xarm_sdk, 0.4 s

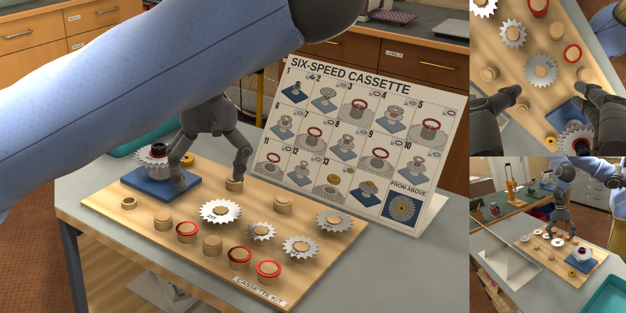R 611 -497 107, 0 1 -100, -41 91 1, 96, tips 0 -61 177, 15 59 178, -15 58 178. Base. Camera -315 -760 691, 85 19 -49, 22 -97 1
arm.set_servo_cartesian([611.2, -497.4, 107.1, 179.7, 0.1, -156.0])
arm.set_gripper_position(538)
arm.move_thumb(0.0, -60.6, 176.5)
arm.move_index(15.2, 58.8, 178.2)
arm.move_middle(-15.2, 57.9, 177.6)
base.move(0.0, 0.0, 0.0)

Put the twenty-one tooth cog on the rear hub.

arm.set_servo_cartesian([594.0, -524.8, 73.6, 180.2, -0.7, -168.6])
arm.set_gripper_position(533)
arm.move_thumb(0.0, -60.0, 176.2)
arm.move_index(15.2, 59.0, 177.5)
arm.move_middle(-15.2, 58.3, 177.6)
